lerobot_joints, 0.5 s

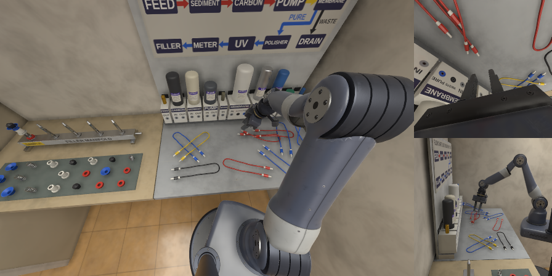R joints -14 35 86 25 51 -96, 528 190 127, 10 36 -93, -99 -7 -14, 29. Torso joints 503. Base. Head 23 54. Camera 8 182 678, 54 23 -81, 39 -92 0
{"j1.pos": -13.8, "j2.pos": 35.0, "j3.pos": 85.9, "j4.pos": 24.9, "j5.pos": 50.6, "j6.pos": -96.3, "grip.pos": 26, "t1.pos": 502.7, "forward.pos": 0.0, "left.pos": 0.0, "turn_left.pos": 0.0, "pan.pos": 23.1, "tilt.pos": 54.3}

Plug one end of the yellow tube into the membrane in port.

{"j1.pos": -29.9, "j2.pos": 38.7, "j3.pos": 81.9, "j4.pos": 24.2, "j5.pos": 60.7, "j6.pos": -109.7, "grip.pos": 26, "t1.pos": 502.7, "forward.pos": 0.1, "left.pos": 0.1, "turn_left.pos": 0.0, "pan.pos": 22.9, "tilt.pos": 54.2}
